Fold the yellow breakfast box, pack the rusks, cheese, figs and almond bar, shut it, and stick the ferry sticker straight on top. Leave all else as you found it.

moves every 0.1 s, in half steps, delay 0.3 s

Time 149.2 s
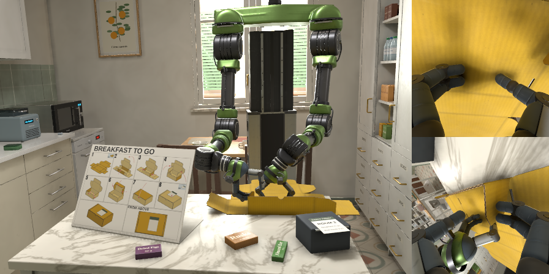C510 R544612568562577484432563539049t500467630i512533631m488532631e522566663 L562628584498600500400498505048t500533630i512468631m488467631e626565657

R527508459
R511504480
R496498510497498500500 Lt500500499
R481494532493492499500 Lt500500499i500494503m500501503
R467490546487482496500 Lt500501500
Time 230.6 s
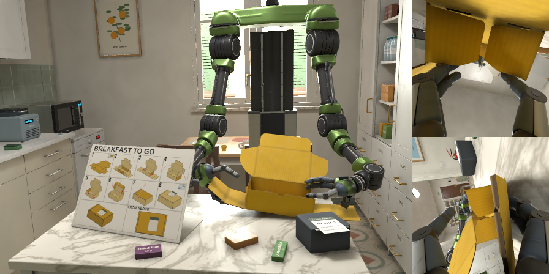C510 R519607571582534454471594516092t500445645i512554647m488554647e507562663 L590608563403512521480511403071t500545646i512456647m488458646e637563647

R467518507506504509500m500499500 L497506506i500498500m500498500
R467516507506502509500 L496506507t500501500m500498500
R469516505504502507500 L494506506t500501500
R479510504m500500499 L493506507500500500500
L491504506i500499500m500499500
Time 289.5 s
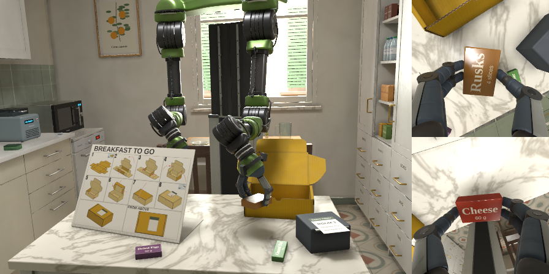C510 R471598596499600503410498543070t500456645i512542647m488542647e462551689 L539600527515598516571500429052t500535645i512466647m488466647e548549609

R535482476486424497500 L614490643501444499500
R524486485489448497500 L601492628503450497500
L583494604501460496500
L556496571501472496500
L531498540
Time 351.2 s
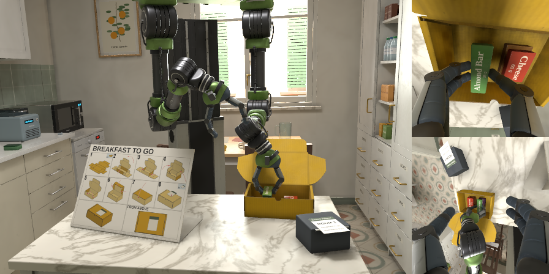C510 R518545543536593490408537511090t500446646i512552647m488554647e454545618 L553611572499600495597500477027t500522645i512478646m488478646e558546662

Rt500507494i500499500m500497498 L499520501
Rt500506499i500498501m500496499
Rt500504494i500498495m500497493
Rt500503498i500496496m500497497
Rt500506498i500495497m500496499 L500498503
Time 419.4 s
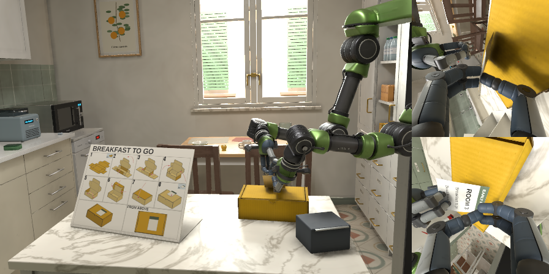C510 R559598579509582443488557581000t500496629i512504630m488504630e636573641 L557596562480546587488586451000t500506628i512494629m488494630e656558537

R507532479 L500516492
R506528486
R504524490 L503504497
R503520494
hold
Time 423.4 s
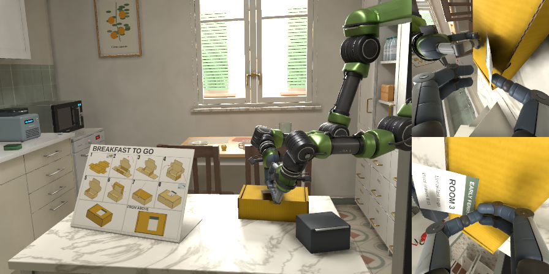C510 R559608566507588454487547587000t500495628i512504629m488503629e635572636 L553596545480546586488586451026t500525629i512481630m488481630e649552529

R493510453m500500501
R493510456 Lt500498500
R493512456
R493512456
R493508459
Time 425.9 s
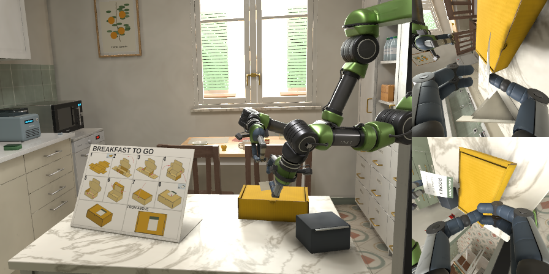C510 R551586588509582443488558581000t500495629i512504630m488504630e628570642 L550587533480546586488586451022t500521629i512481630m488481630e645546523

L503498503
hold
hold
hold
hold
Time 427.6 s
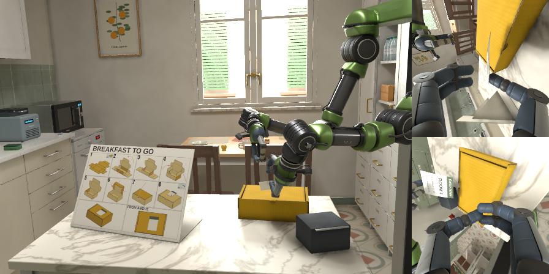C510 R551586588509582443488557581000t500495629i512504630m488504630e628570642 L550587534480546586488586451022t500521629i512481630m488481630e645546523

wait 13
Lt500501499
hold
hold
hold
R511508497504490501500 Li500505500m500505500
R521518496506480503500
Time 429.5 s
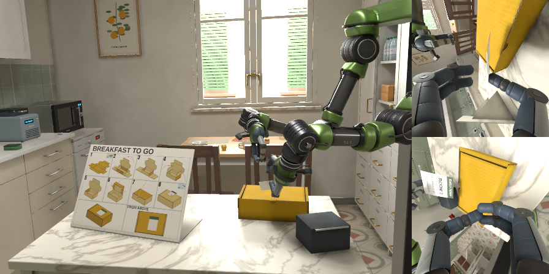C510 R551586588509582443488557581000t500495629i512504630m488504630e628570642 L550587534480546586488586451022t500521629i512481630m488481630e645546523

R531528495508472503500 Lm500505500
R537534495508468503500 L504498501i500505500m500505500
R538534493511466503500 L507496516i500505500m500505500
R535530493508470503500 L510492533i500505500m500505500
R524520496507478501500 L512488550t500501501i500505500m500505500
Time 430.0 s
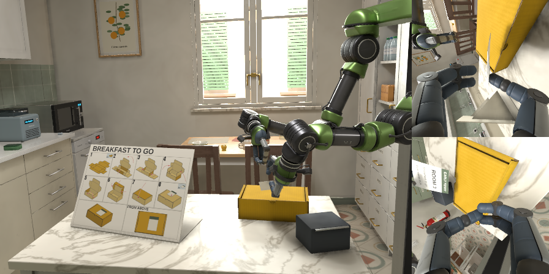C510 R554590587513584447479555581000t500495629i512504630m488504630e627570642 L550587534480546586488586451018t500521629i512486630m488486630e645546523

L517488559i500505500m500505500
L517490565i500505500m500505500
L517492565t500498499i500500499m500500499
R503498500 L517494565t500495497i500501498m500501498
L517496565t500492496i500502497m500503497
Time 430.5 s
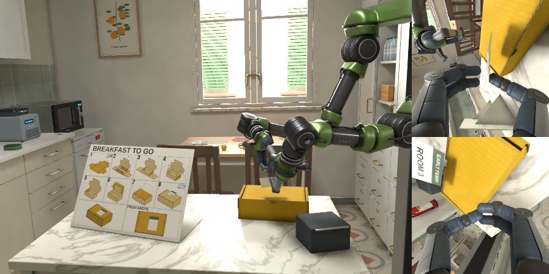C510 R559595586520586454465550579000t500495629i512504630m488504630e626569640 L551585542480546586488586451011t500522630i512493631m488493631e648549526

L517496565t500491495i500504497m500505497
L517498565t500494497m500504498
L517498562t500495499i500504499m500504499
L515500555t500498501i500503500
L511498537i500503500
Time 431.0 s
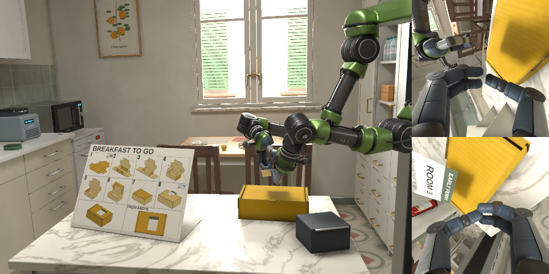C510 R559595587521587454465550579000t500495629i512504630m488504630e626569640 L554585555480546586488586451000t500513625i512496627m488497628e652555533

Lt500497499i500504499m500504499
Lt500496498i500505498
Lt500495498m500504498
Lm500505498
hold
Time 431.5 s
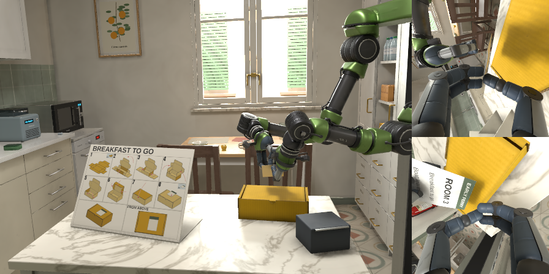C510 R559595587521587454465550579000t500495629i512504630m488504630e626569640 L556584564480546586488586451000t500512626i512498628m488499628e654557537

Lt500494498i500505498
Lt500494497m500505497
Li500506497
Lt500494497m500506497
hold
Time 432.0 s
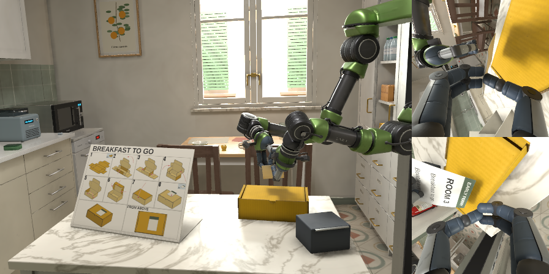C510 R559595587521587454465550579000t500495629i512504630m488504630e626569640 L556584564480546586488586451000t500512627i512498629m488499629e654558537

hold
hold
hold
L506516506501508507500
L507532510503514511500
L507544510503516511500
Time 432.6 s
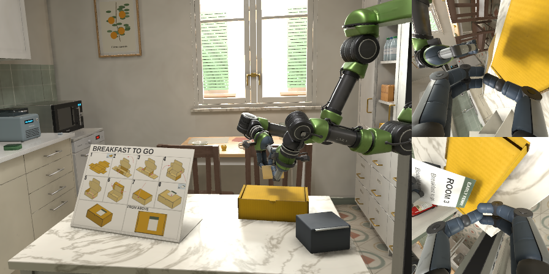C510 R559595587521587454465550579000t500495629i512504630m488504630e626569640 L556585564480546586488586451000t500512627i512499629m488500629e654557537

R504500496 L506544506503510509500
R506506480503494503500 L504542499
R510512462506486503500 L501538493
R512518443507478504500 L500532489
R513524434508476506500 L500530486
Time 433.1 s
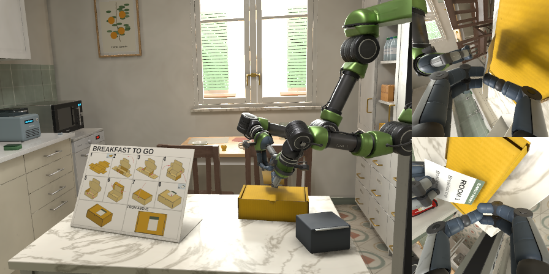C510 R559595586521587454465550579000t500495629i512504630m488504630e626569640 L557591565484544589479586454000t500512627i512499629m488500629e655558537

R514530435507476504500 L500528486
R513532442507478504500 L501524487
R510536453503480503500 L501516493
R509536463501484501500
R507534476
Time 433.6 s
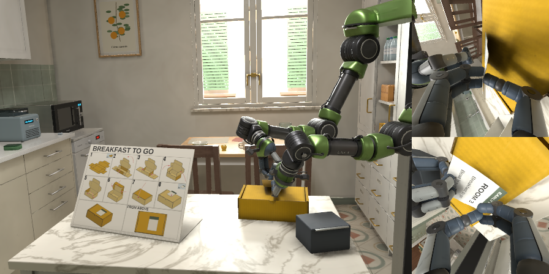C510 R561600575525589462452545575000t500495629i512504630m488504630e622567634 L556598563484543589479586454000t500512627i512499629m488500629e655558537

R504530484500494500500 L503500500
R503526492
R501522493
hold
R503512497t500502499
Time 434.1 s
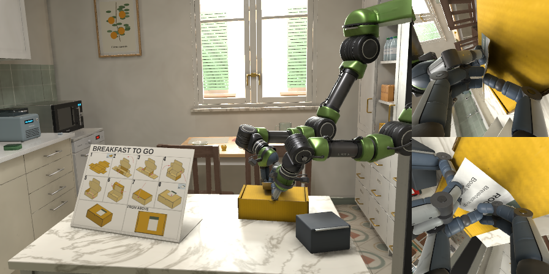C510 R562607569527590466445544571000t500495629i512504630m488504630e619564630 L556600562484543589479586454000t500512627i512499629m488499629e655558536

hold
hold
hold
Li500505497m500507495
hold
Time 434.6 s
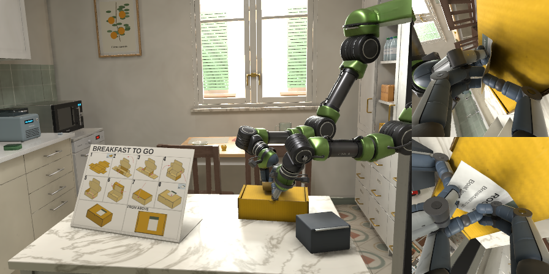C510 R562608569527590466444543571000t500495629i512502629m488502629e618564629 L557600562484543589478586454000t500512627i512499629m488499630e655557536

hold
Ri500501501
Rt500501499
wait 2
Rt500502499
hold
Lt500495497i500503498m500505496
Lt500498499i500501499m500502499
L501498499t500501500i500499500m500499500
Lt500502500i500498500m500498500
Lt500504500i500496500m500497500
R504512496499500499500m500501501 Lt500505500i500495500m500496500
Ri500501500 Lt500509501i500485501m500487500
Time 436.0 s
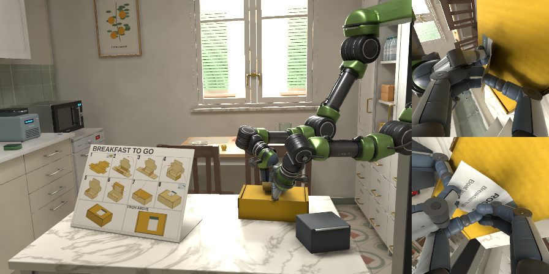C510 R562608569527590466444543571000t500495629i512502629m488502629e618564629 L557600562484543589479586454000t500512627i512499629m488499630e654557536

Rt500503498m500501500 Lt500510503i500482502
Rt500504497i500499499m500500499 Lt500511503i500481502
Rt500507495i500496498m500497498 Lt500509503i500483504m500496501
Rt500509494i500495497m500496498 Lt500508502i500484504
R504510499t500508494 L504500499i500485504
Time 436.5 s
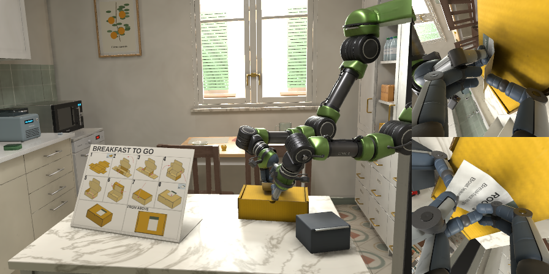C510 R562608569526590466444543571000t500495629i512503629m488502629e618564629 L556600562484544589478586454011t500519628i512492627m488488630e654557536

L503498497i500485505
L503498492t500503500
Rt500506495m500498499 L501496487t500501500i500488505
Ri500497498 L499494482t500499500i500492504
Rt500503498i500499500m500501501 L499496476t500497500i500496503
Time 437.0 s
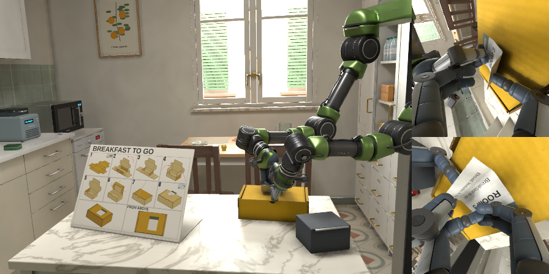C510 R562608569526590465443543570000t500497627i512502628m488501628e619564630 L556600562484544588478586453026t500527630i512483629m488484631e654557536

Rt500499501i500503502m500504503 L495496466t500496499i500501501
Rt500497501i500504502m500506503 L490494456t500495498i500508498
Ri500504502m500506503 L486490443i500510497
Ri500505502 L486488432t500495497i500509497
L483480424499500501500
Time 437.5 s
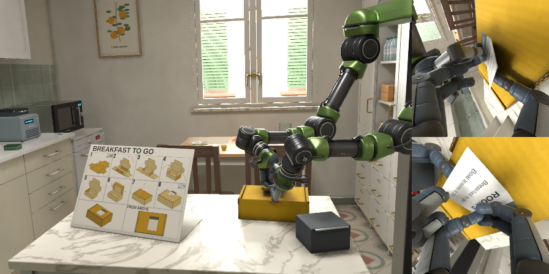C510 R562608568526590466444543571000t500495627i512502628m488501627e619564629 L556600559484543589479586454032t500528632i512473634m488484631e653556534

R503510500 L485472419t500497500
R501510490i500503502 L481452415t500496501
R499510479 L482438414t500495501
R496510467 L482436425t500496500
R493512462 L488446439
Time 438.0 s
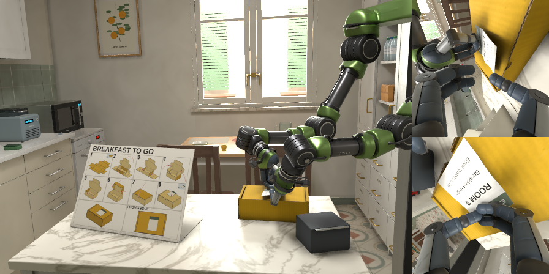C510 R562608568526590466444543571000t500494627i512503628m488503628e618564629 L552597545484543589478586454021t500522629i512483631m488484631e648550528

R495512460m500503502 L493466462
R496512459 L499482482
R496512459
R496512459i500502502m500502502
R496514459t500501500
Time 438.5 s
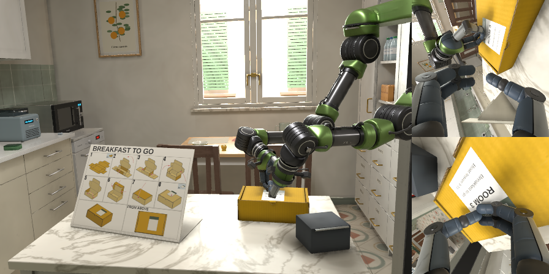C510 R560608563526590466444543571000t500494627i512503628m488503628e616561626 L549586531484543589478586454016t500518630i512484631m488484631e643542520

R496514459
R496514459
R496514462
R500514472
Rt500501500
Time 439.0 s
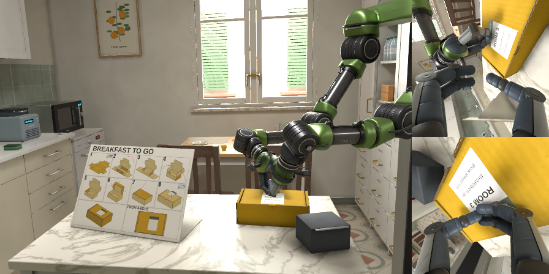C510 R558608555526590466444543571000t500494627i512502628m488503628e612558622 L549585531484543589478586454016t500518630i512484631m488484631e642541520

hold
Rm500502502
hold
hold
hold
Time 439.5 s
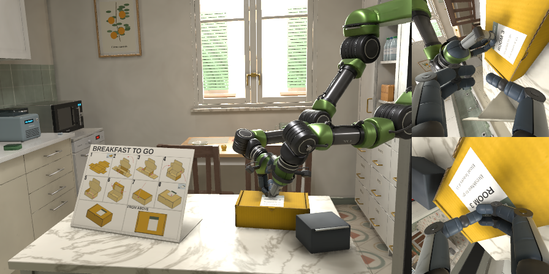C510 R557608550526591467444542571000t500494627i512502628m488503628e610555619 L549585531484543589478586454016t500518630i512484631m488484631e642541520

hold
L497500497
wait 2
Rm500501502 L501502499
hold
Ri500502502
hold
